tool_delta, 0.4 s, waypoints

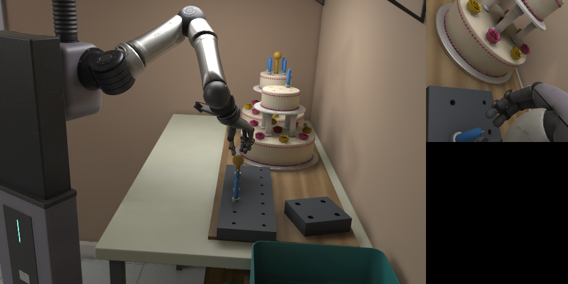R 88 430 1189, 0 100 0, 80 0 60, 23, tips 12 22 104, 20 57 105, 5 57 105, -8 33 55. Base. Camera 547, 1 32 95, 100 -3 0

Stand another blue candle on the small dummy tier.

R499499528500500500491t500505500i500497500m500495500r500500500 B500500500
